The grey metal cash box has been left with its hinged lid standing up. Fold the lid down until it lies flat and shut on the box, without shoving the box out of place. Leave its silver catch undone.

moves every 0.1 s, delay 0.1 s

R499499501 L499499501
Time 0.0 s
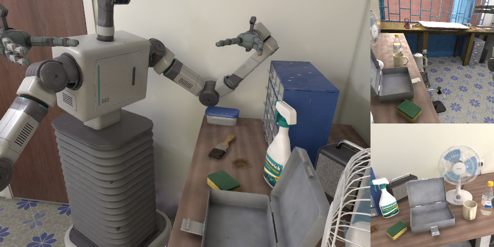C525 R425531408594507466466504406126t500425646i512574647m488574647e358618417 L547545500453507412412495547126t500575645i512426647m488426647e531616585

Re505501499
Re512501496
Re518501494
R500498501t500501500i500499500m500499500e519500493
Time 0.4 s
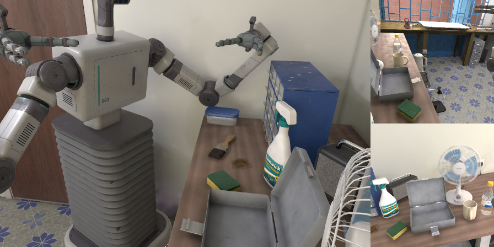C525 R424531408594507466466504406126t500425646i512574647m488574647e363619416 L547545500453507412412495547126t500575645i512426647m488426647e530616585

R508499501t500506500i500494500m500494500e514500495 L500498502
R520499499t500512500i500488500m500488500e507500498
R534501498503502501500t500511500i500489500m500489500e498495497
R545502496508504502500t500509499i500490499m500490499e491484491
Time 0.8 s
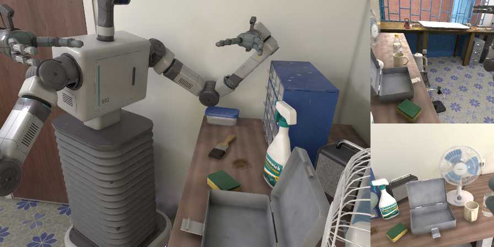C525 R432531407594508466465505406110t500436646i512563647m488563647e366618414 L547545500453507412412495547126t500575645i512426647m488426647e531616585

R552506496512506503500t500507500i500490500m500490500e486473484
R556508496515507504500t500506500i500489500m500489500e485462479
R559510495516508504500t500506500i500489500m500489500e492454476
R557511495515508504500t500507500i500496500m500496500e500451476 L499498501
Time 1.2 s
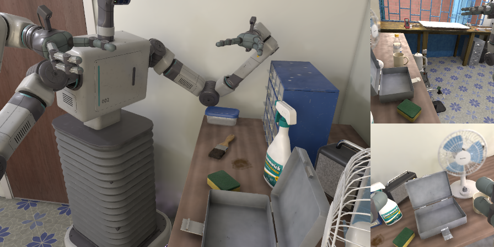C525 R455535405589520460456521413089t500444646i512550647m488550647e361603406 L547545500453507412412495547126t500575645i512426647m488426647e531616585

R553513496514507504500t500507500i500496500m500496500e505452478
R547512496513507503500t500501500i500499500m500499500e512458482
R544512495513507503500t500504501i500492500m500492500e526470484
R547514495514507503500t500501500i500498500m500498500e547487487
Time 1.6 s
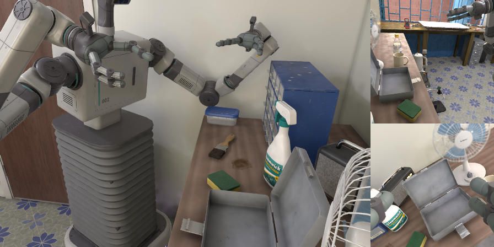C525 R475541402583533456446534423081t500449646i512546647m488546647e366586398 L547545500453507412412495547126t500575645i512426647m488426647e530616585

R554518495516507504500i500499500m500499500e565499491
R556519495516507504500t500512499i500493500m500493500e569504497
R556521495516508504500t500503500i500502500m500502500
R556522495516508504500
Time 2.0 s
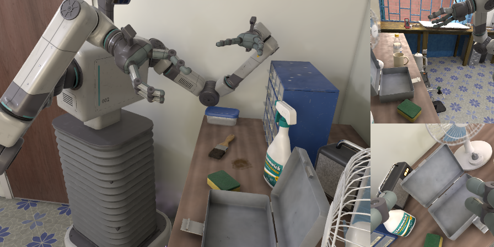C525 R498550399576548457436546438068t500457646i512542647m488542647e392586396 L548545499453507412412495547126t500575645i512426647m488426647e531616585

R555521495516508504500t500496500
R553522495516508504500
R553524494515508504500
R555526494516508504500e550500519
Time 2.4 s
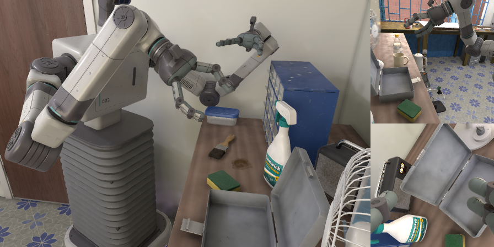C525 R521560397568562461427553458076t500453646i512546647m488546647e413586400 L547545500453507412412495547126t500575645i512426647m488426647e531616585

R555527493516509504500e549499522
R552526493516508504500
R551527493516508504500
R550528493516508503500
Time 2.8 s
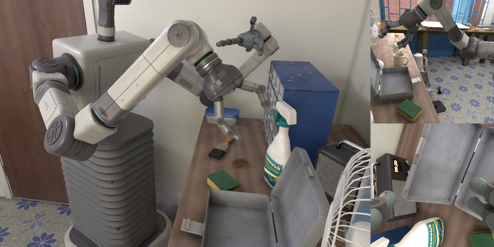C525 R543572395559575470419555479076t500453646i512546647m488546647e432584409 L548545500453507412412495547126t500575645i512426647m488426647e531616585

R550529493516508503500
R543527494514507503500
R537524495512506503500e530471525
R526517495509505501500
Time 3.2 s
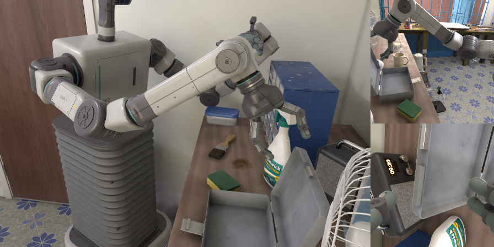C525 R562584393552583480415552499076t500453646i512546647m488546647e446575419 L548545500453507412412495547126t500575645i512426647m488426647e531616585

R517511496506504500500
R507506498503502500500
hold
R498498499
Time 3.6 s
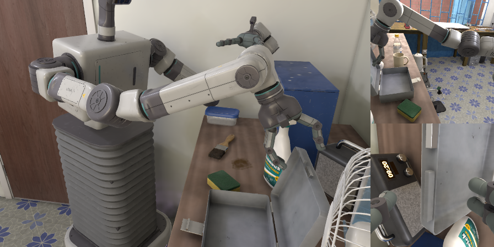C525 R567588392550585483414551505076t500453646i512546647m488546647e451570423 L548545500453507412412495547126t500575645i512426647m488426647e530616585

hold
R498499499t500502500i500498500m500498500
R503505499501500499500t500508500i500493500m500493500
R509513498t500512500i500488500m500488500
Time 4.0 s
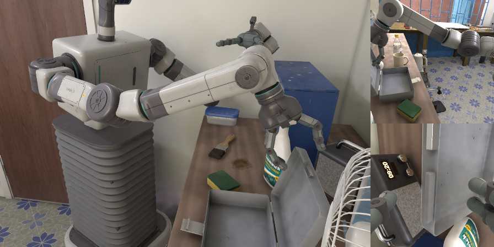C525 R568589392551585483415552505072t500455646i512544647m488544647e451569424 L548545500453507412412495547126t500575645i512426647m488426647e531616585

R511518498t500511500i500488500m500488500
R508519499t500502500i500498500m500498500
R502518500t500511498i500491499m500491499
R496515500t500501500i500499500m500499500
